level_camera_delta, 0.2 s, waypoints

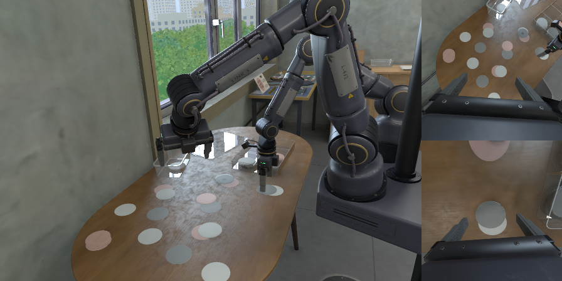R 184 609 1063, -1 100 1, 38 0 93, 110. L -90 333 732, -14 86 50, 96 0 27, 110. Base. Camera 1398, -2 37 93, 100 6 0

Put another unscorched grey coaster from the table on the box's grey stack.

R500510497500494500500 L500500500
